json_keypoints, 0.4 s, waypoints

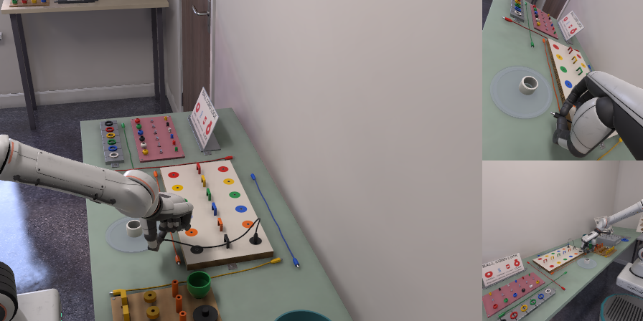R 455 170 48, 3 3 -100, 59 81 4, 0, tips 25 52 154, 26 78 156, 9 64 89, -14 61 79, -31 59 72. Base. Camera 307 -947 1002, 25 81 -53, 96 -28 4
{"arm": {"points": [450.7, 167.0, 167.5, 449.0, 162.2, 47.2, 460.8, 178.3, 48.0], "thumb": [24.5, 52.3, 154.3], "index": [26.1, 77.8, 156.5], "middle": [9.4, 64.4, 88.7], "ring": [-14.4, 60.7, 79.3], "little": [-31.0, 59.2, 72.4]}, "base": [0.0, 0.0, 0.000]}

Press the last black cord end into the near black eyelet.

{"arm": {"points": [452.1, 183.8, 173.7, 459.5, 168.7, 54.5, 474.0, 182.4, 55.3], "thumb": [26.4, 66.2, 147.3], "index": [28.2, 64.8, 149.5], "middle": [9.4, 63.8, 89.0], "ring": [-14.7, 61.1, 78.9], "little": [-30.3, 58.9, 73.0]}, "base": [0.0, -0.1, 0.000]}
